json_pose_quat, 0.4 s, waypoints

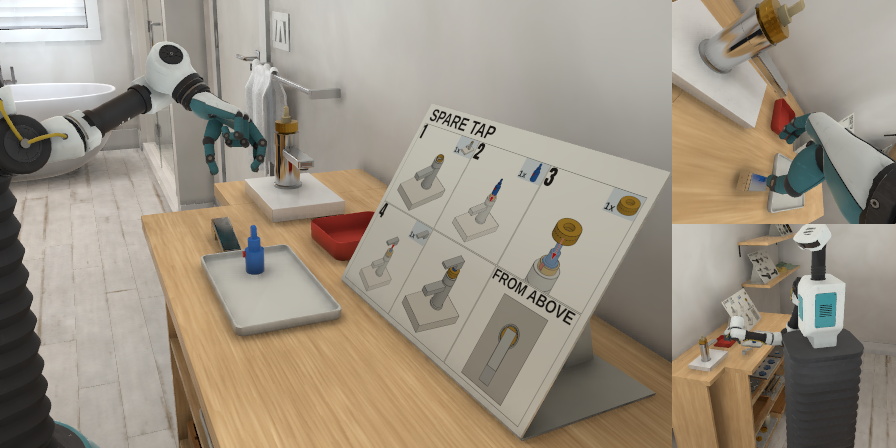R 397 -447 969, -29 -40 -87, 72 -69 8, 58, tips 15 10 124, 24 84 126, 6 84 126, -10 40 66, -21 39 59. Base. Camera -375 -1354 1286, 71 61 -34, 65 -76 0
{"arm": {"position": [0.397, -0.447, 0.969], "rotation": [0.132, 0.893, 0.373, -0.215], "gripper": 0.058, "thumb": [0.015, 0.010, 0.124], "index": [0.024, 0.084, 0.126], "middle": [0.006, 0.084, 0.126], "ring": [-0.010, 0.040, 0.066], "little": [-0.021, 0.039, 0.059]}, "base": [0.000, 0.000, 0.000]}

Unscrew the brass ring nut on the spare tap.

{"arm": {"position": [0.466, -0.429, 1.008], "rotation": [0.085, 0.970, 0.177, -0.141], "gripper": 0.059, "ring": [-0.010, 0.041, 0.065], "little": [-0.021, 0.039, 0.058]}, "base": [0.000, 0.000, 0.001]}
